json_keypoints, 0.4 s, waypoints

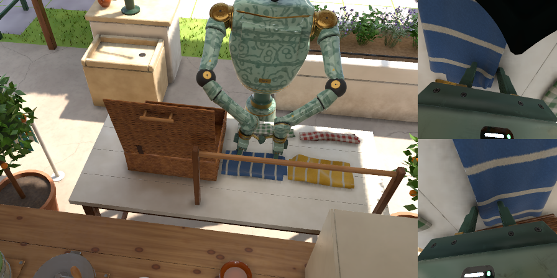R 430 -95 17, 8 -19 -98, 100 1 8, 45. L 435 86 16, 9 -4 -100, -100 -2 -9, 45. Base. Camera 1702 -59 1474, -68 -10 -73, -14 99 0
{"right": {"points": [421.1, -71.9, 134.6, 398.0, -95.6, 14.7, 462.9, -95.1, 19.8]}, "left": {"points": [424.1, 91.2, 135.8, 402.2, 85.6, 13.5, 467.3, 86.8, 19.3]}, "base": [0.0, 0.0, 0.000]}

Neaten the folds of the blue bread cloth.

{"right": {"points": [421.7, -73.0, 130.9, 398.6, -96.5, 11.0, 463.5, -96.0, 16.1]}, "left": {"points": [424.5, 91.1, 132.2, 402.6, 85.5, 9.9, 467.7, 86.7, 15.6]}, "base": [0.1, 0.0, 0.000]}
